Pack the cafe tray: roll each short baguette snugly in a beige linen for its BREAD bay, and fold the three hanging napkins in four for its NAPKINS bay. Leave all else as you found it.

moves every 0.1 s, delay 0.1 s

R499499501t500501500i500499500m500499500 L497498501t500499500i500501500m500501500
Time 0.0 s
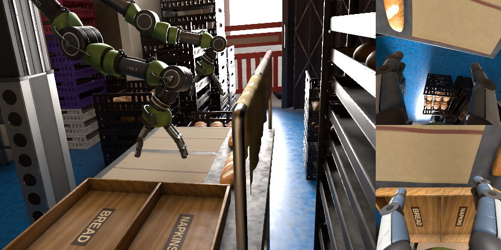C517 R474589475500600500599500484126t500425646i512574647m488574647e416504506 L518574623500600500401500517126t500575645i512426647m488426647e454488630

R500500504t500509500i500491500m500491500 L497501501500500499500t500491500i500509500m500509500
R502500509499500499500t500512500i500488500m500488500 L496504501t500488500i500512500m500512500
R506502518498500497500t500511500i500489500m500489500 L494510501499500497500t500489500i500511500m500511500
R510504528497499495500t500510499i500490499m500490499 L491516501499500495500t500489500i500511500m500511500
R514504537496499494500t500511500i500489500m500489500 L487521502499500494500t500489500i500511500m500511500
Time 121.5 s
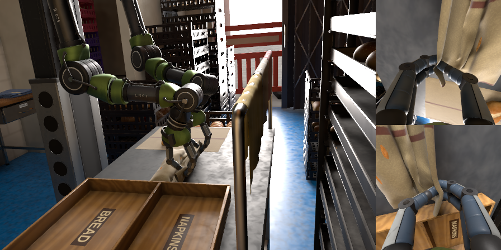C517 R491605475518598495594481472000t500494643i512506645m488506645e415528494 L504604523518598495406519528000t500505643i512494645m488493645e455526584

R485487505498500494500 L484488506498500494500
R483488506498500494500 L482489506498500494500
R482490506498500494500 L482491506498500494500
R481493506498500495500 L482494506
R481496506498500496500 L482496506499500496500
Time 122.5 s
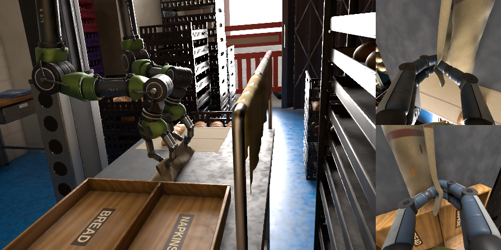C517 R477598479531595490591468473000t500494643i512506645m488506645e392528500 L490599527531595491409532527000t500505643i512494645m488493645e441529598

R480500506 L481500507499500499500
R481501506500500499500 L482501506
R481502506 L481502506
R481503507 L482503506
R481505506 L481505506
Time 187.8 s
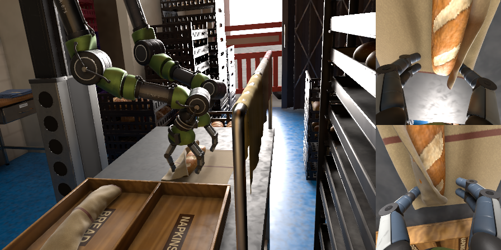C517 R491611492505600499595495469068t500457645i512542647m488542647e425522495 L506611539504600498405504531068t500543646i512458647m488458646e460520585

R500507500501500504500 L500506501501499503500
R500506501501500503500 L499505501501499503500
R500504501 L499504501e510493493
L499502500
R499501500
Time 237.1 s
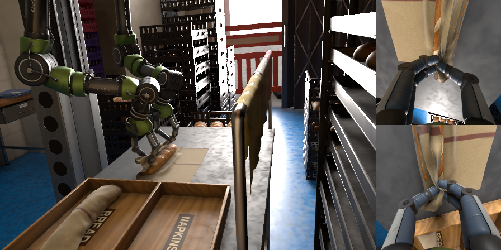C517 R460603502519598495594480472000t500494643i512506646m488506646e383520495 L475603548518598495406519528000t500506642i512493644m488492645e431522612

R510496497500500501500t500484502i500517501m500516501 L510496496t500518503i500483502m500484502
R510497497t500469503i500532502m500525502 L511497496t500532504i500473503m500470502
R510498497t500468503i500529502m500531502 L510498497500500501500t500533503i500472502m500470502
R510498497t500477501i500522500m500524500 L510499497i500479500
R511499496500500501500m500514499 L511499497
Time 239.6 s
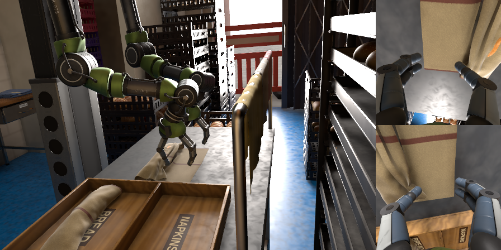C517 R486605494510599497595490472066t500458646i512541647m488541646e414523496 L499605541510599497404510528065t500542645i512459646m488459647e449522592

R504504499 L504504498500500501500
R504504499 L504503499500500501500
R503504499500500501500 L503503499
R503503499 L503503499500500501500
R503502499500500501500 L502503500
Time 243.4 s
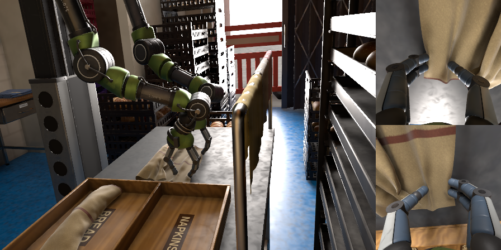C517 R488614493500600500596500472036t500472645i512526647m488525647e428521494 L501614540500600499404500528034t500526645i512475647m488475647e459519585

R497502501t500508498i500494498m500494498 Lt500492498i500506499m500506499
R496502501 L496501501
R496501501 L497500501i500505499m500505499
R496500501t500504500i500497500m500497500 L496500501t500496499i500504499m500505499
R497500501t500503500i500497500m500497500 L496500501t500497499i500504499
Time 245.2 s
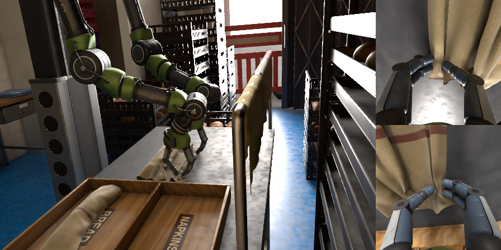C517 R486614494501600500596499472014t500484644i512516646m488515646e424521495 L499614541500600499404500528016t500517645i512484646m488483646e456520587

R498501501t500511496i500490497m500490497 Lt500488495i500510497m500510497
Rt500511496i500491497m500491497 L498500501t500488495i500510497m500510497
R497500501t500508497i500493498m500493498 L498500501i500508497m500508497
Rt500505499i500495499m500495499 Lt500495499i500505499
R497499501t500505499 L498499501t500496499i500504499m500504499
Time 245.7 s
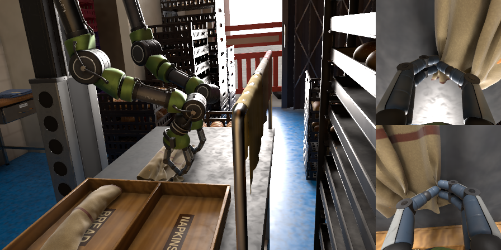C517 R485615494501600500596499472000t500493641i512507643m488507643e424521495 L498614541500600500404500528000t500505640i512493643m488493644e456520587

Ri500495499m500495499 L498499501t500495499i500504499
R497500501t500506498i500494498m500494498 Li500505499m500505499
Rt500507497 L498500501t500495498
Ri500494498m500494498 Lt500494498i500506498m500506498
Lm500507498
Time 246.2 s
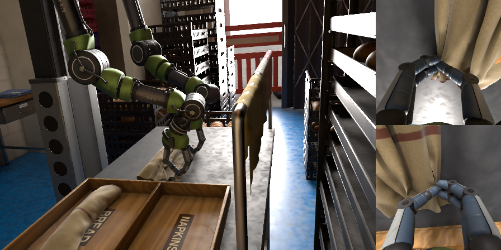C517 R485614494501600499596499472000t500494642i512507644m488506644e423521495 L498614541500600499404500528000t500505641i512495644m488493644e456520587

hold
Rm500494497 Lt500493497i500506498
Ri500493497 Lm500507497
L499500500
hold
Lt500492497
hold
Lm500508497
R499499501 L499500501i500507497
R498498501500500499500 L499498501500500499500
R498496501500500498500 L499496501500500498500t500492496
R497493501499500497500 L498493501499500497500
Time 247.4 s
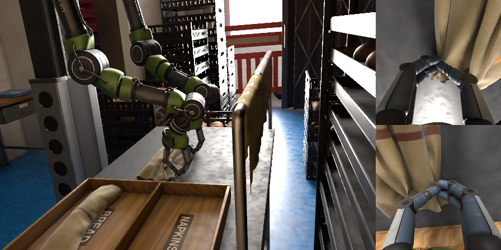C517 R484614494501600500596499472000t500494642i512506644m488506644e423522495 L497614541500600499404500528000t500504642i512495644m488493645e455520588

R497490501498500495500 L497490502498500495500m500509496
R496488501498500494500 L496489502498500494500
R495488502498500494500 L495488502498500494500
R494488502498500494500 L494488502498500494500
R493488502498500494500 L494488503498500494500
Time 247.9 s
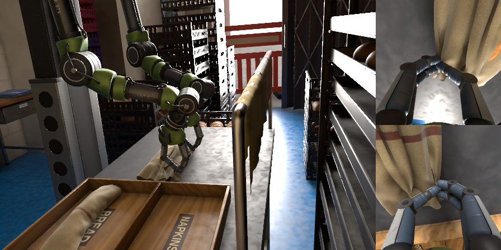C517 R483610494507600498596492472000t500494642i512506644m488505644e415522496 L497610542507600497404507528000t500504642i512496644m488493645e450522592

R492488502498500494500 L493488503498500494500
R491488503498500494500 L491488503498500494500
R490489504498500494500 L490489503498500494500
R490490504499500495500 L490489503498500495500
R492491503499500496500 L491492503499500496500
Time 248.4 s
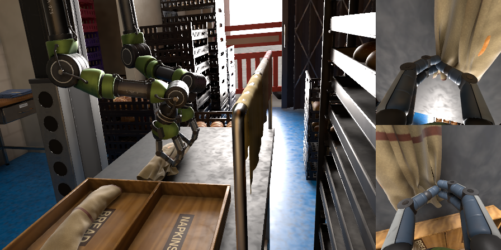C517 R480606495516599495595483472000t500494642i512506644m488505644e405523496 L494605543516599495405517528000t500504642i512496644m488493645e442523598

R494493502499500497500 L493494503499500497500
R496496501
L498498501
hold
hold
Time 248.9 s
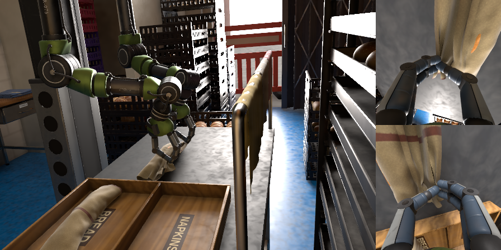C517 R478603496520598494594479472000t500494642i512506644m488505644e400523496 L492603543520598494406521527000t500504642i512496644m488493645e439523602

hold
hold
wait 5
R498499501 L498499501
R496498501500500499500 L497498501500500499500
R495497502 L495497502
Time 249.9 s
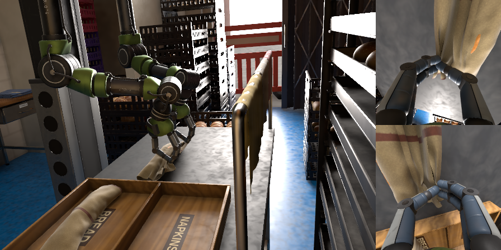C517 R478603496520598494594479472000t500494642i512506644m488505644e400523496 L491603543520598494406521527000t500504642i512496644m488493645e438523602

R493496502499500498500 L494496502500500498500
R491495503499500498500 L492494503499500498500
R489494503499500498500 L490493503499500497500
R488493504499500497500 L487493505499500497500
R486493505499500497500 L486493505499500497500
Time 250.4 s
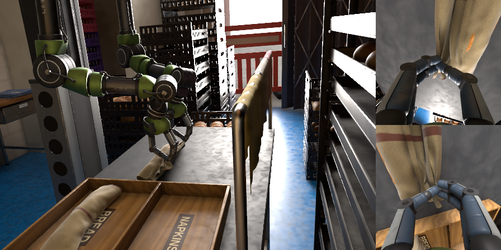C517 R476602497522597493593477472000t500494642i512506644m488505644e396522496 L490601544522597493407523527000t500504642i512496644m488493645e436523605

R485494505499500496500 L485494505499500497500
R484495505 L485495505499500497500
R484497505499500497500 L484497505499500497500
R484497505499500497500 L484498505499500497500
R483498505 L484499506499500498500
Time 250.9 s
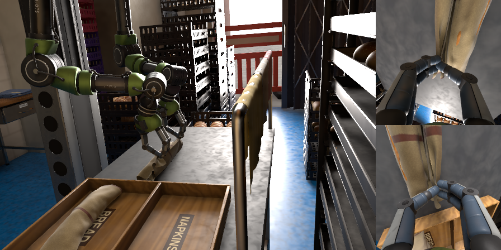C517 R470599499527596492592472473000t500494642i512506644m488505644e387521495 L483599546527596492408528527000t500504642i512496644m488493645e431522611

R483498505500500498500m500494498 L484498505499500498500
R483499506500500498500 L483499506499500498500
R483499505499500497500 L483498505499500498500
R483499505 L483499506499500498500
R483499505 L484499505
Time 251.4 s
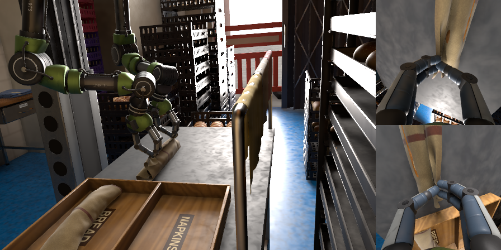C517 R463599501530595491591469473000t500494642i512506644m488505645e379518494 L476598548530595491409531526000t500504642i512496644m488493645e428521617

R484500505500500499500t500508497m500494497 L484501506500500499500
R484501505500500499500 L484501505500500499500
R484502505 L484502505
R484502505500500499500 L484502505
R484503506m500493497 L484503505499500499500
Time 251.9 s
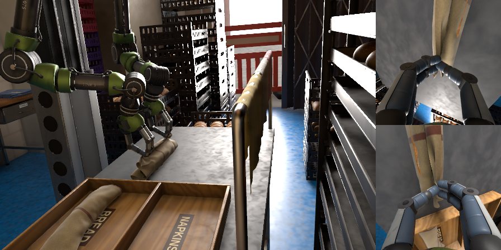C517 R456599502532594490590467473000t500494642i512507645m488505645e372516491 L470598550532594491409533526000t500504642i512496644m488493645e426520623

R484503505500500499500 L484503505
R484503505 L484503506
R484503505 L485503505
R484504505 L485504505
R485505505 L486505504
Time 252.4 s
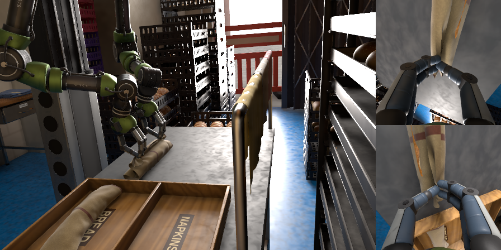C517 R449600505533594490590466473000t500494642i512507645m488505645e367513487 L463600552533594490410534526000t500504642i512496644m488493645e426518629

R486506504 L486506504
R487506504 L487506504
R489506504 L489506504
R490505503 L490505504
R492505503 L492505503
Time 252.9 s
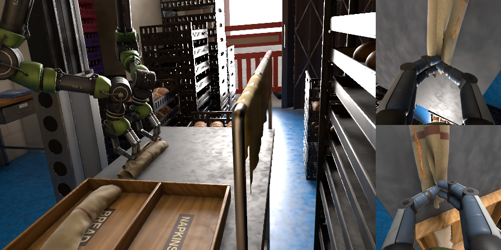C517 R444602506533594490590466473000t500494642i512507645m488505645e365512482 L457602553533594490410534526000t500504642i512496644m488493645e428517632

R493504502 L493504502
R495503502 L495503502
R496502501 L496502501
hold
hold
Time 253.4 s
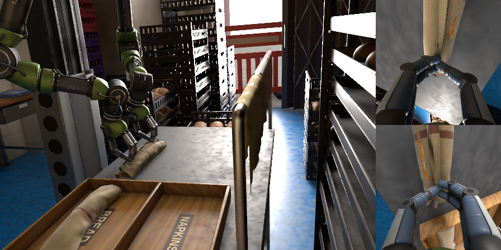C517 R441604507533594490590466473000t500494642i512507645m488505645e365511480 L454604554533594490410534526000t500504642i512497644m488493645e429517633

hold
hold
hold
L501500500
R500501500
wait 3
R502496500 L501496499
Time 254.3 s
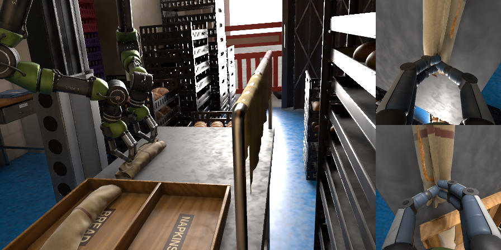C517 R441604507533594490590466473000t500494642i512507645m488505645e365511480 L454604554533594490410534526000t500504642i512497644m488493645e429517633

R503493499500500501500t500501499i500499499m500500499 L503493498501500501500t500500499i500498500m500502499
R504493499500500502500t500487502i500512501m500513501 L504493498501500502500t500514503i500485502m500489501
R504495499500500503500t500478503i500520502m500521502 L503495499501500503500t500523503i500481502m500480501
Rt500479503i500520502m500521502 L503497499t500523503i500479502m500480501
R503498499501500502500m500513501 L502498500501500502500
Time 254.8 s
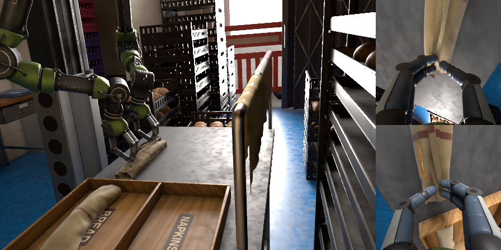C517 R442603507531594490591467473014t500484644i512515645m488515646e365511481 L455602554531595490409532526012t500515644i512486646m488485646e428517632

R502498499501500502500 L503499499501500502500
R503498499501500503500 L502499500501500503500
R503499500501500503500 L502499499
R503499500 L502499500501500503500
R502500500501500502500 L503500499
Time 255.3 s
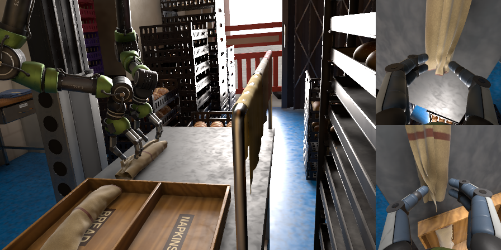C517 R443602507528596492592471473039t500471645i512528646m488528647e366513484 L456601553527596492408529527039t500529645i512472647m488472646e427518630

R501500500501500502500 L502500499501500502500
R500500500501500503500 L501500500501500502500
L500500500501500502500
R500500500500500502500 L499500501500500502500
R500500500
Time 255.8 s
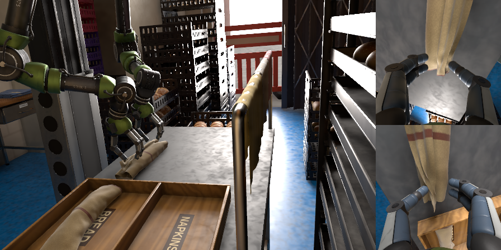C517 R443602506525597493593474472040t500471645i512528646m488528647e367513486 L457601553524597493407525527040t500529645i512472647m488472646e427518628

hold
hold
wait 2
R498502502500500501500 L499502498501500501500
R497504504 L497504497
R496505504501500502500 L497505497501500502500
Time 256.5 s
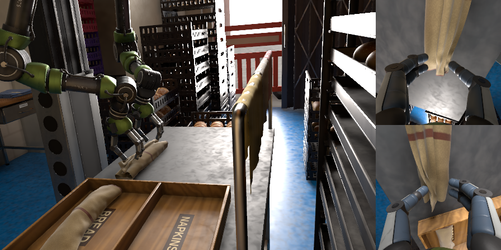C517 R443602507523597493593476472040t500471645i512528646m488528647e368514486 L457602553523597493407524527040t500529645i512472647m488472646e427518628

R496504503501500502500 L496504499
R495503502501500502500 L496503500500500502500
R494502502 L496502501500500502500
R492501503500500501500 L494501502
R491501503500500501500 L493500503
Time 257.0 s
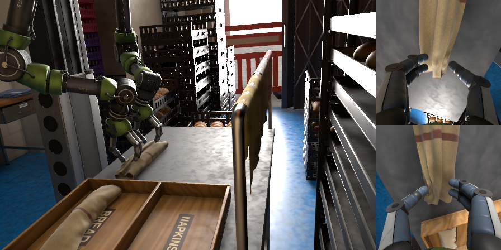C517 R441604508521598494594478472040t500471645i512528646m488528647e369514486 L455603553520598494406521527040t500529645i512472647m488472646e428519627

R490500503501500501500 L490500503501500501500
R490500503501500501500 L490500504
R490500503 L489500504
R490500503500500501500 L489500504500500501500
R490501503 L490501503
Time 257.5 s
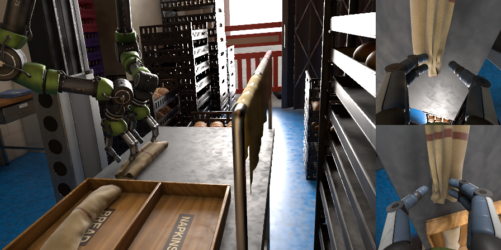C517 R437604509519598494594480472040t500471645i512528646m488528647e367513483 L451603554519598494406520527040t500529645i512472647m488472646e428518629

R490501504500500501500 L490502503500500501500
R491502504 L491502503500500501500
R491503503501500501500 L491503503
R491504503 L491503503500500501500
R491504503501500501500 L491504503500500501500
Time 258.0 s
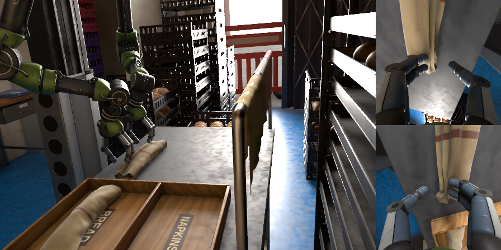C517 R433605510518598495594481472040t500471645i512528646m488528647e366512480 L447604555518598495406519527040t500529645i512472647m488472646e429518631

R493503502500500501500
hold
hold
hold
R501498500t500496500i500504500m500504500 L500496501500500499500t500502500i500498500m500498500
R502496500500500499500t500487500i500512500m500513500 L502492502499500498500
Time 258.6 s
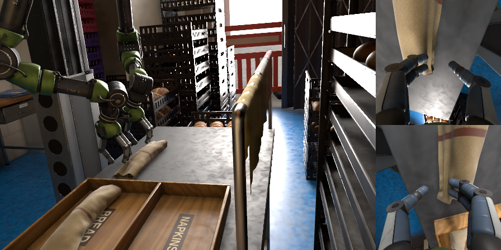C517 R431606511517598495594482472040t500471645i512528646m488528647e366511478 L445605556517598495406518527040t500529645i512472647m488472646e430518632

R504493501500500498500t500479500i500520500m500521500 L504485504499500495500
R506491501499500497500t500481500i500519500m500519500 L507480507498500493500
R508488501499501497500 L510478509498501493500
R510488502499501497500 L512480512497503493500
R512489503499501497500 L514483514498505494500
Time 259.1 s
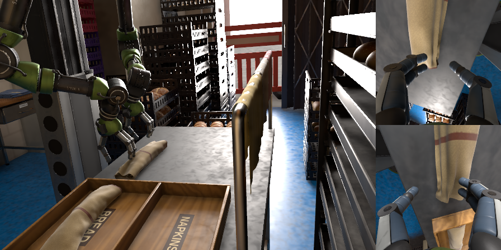C517 R432603511520598494594479472082t500450646i512549647m488549647e365511478 L447599558524597493407525527043t500531645i512470647m488471646e429516637

R514491504499501497500 L516485516498506495500
R516493505499501497500m500501500 L517486518498506496500
R518494507 L518487519498506497500
R519495509 L519489522499507496500
R520496512 L521490523499507496500
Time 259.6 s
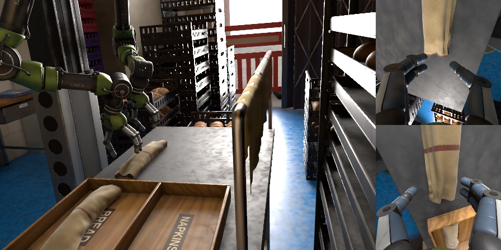C517 R438599513524597493592475470085t500448646i512551647m488551647e368512478 L454592564529595487411532534043t500531645i512470647m488470646e422512643

R520497513 L521491526499507496500
R520497514500501500500 L523492527499506496500
R519498515 L524494529499506496500
R517498515 L524495530499506496500
R514499516 L522496529499506497500
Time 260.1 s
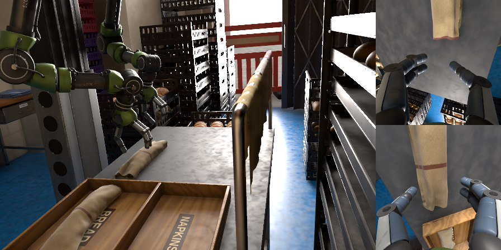C517 R446598518524597492592475470085t500448646i512551647m488551647e376516480 L462589574532593483416537541043t500531645i512470647m488470646e405508640

R510500515500501501500 L519498526500505497500
R508504516501501502500 L515499520500504497500
R507508515502500504500 L512500514
R506513514502500505500 L507500508
R505517512502500506500 L504500504
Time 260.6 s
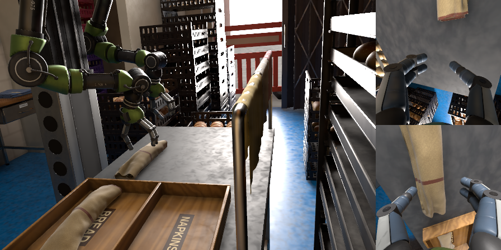C517 R451599525522597492592477469085t500448646i512551647m488551647e383519482 L471588585535591478422541547043t500531645i512470647m488470646e390506625

R503518508502500506500
R501518504503500507500 L500500501500500500500
R499517501503500507500
R499516500503500507500
R499514499502500506500
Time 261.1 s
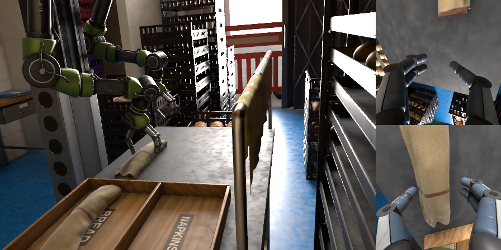C517 R452606529512599496594487468085t500448646i512551647m488551647e390521487 L472588587535591478422541547043t500531645i512470647m488470646e390507623

R500512499502500506500
R501510499502500505500
R501508500502500504500
R501506500501500503500
R500504500
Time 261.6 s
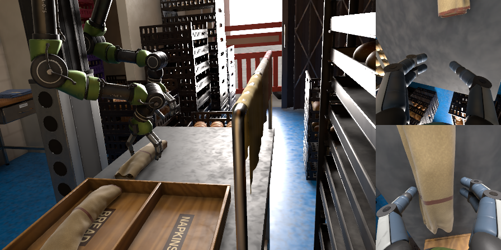C517 R452611529504600499595496468085t500448646i512551647m488551647e395522490 L472588587535591478422541547043t500531645i512470647m488470646e390507623

hold
R500501500
hold
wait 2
R499500500t500508500i500491500m500492500
Rt500512500i500488500m500488500
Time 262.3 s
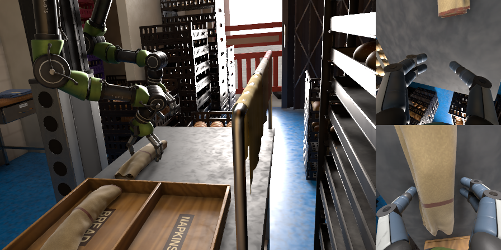C517 R452613529503600499595497468085t500449646i512551647m488551647e396522491 L472588587535591478422541547043t500531645i512470647m488470646e390507623

R498500500t500512500i500488500m500488500
R498500501500500501500t500512500i500488500m500488500
Rt500503500i500497500m500498500
Rt500515497i500489498m500489498
R499500500t500526492i500480495m500480495
